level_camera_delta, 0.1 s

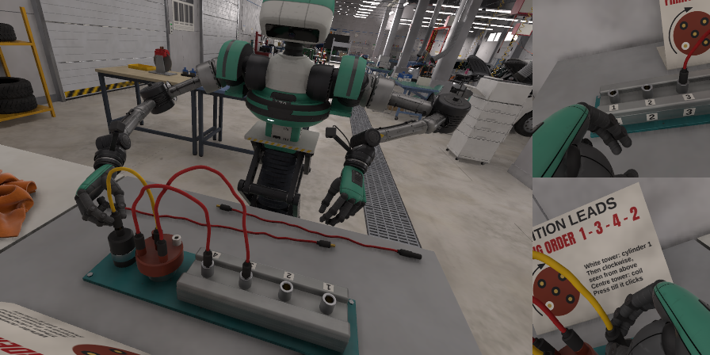R -294 386 450, 68 55 -48, -58 1 -81, 11, tips 16 32 123, 24 59 125, 10 58 124, -9 41 57, -21 40 52. L 195 379 528, -41 91 -2, -3 1 100, 25, tips 16 -27 124, 24 -67 126, 6 -67 125, -10 -40 66, -21 -39 59. Base. Camera 523, 6 48 88, 99 -11 0

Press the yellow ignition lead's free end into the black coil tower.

R501500499500501500489t503537481i497483492m495483491r499501499l500500500 L500500500500500500499t500500500r500500499l500500500 B500500500
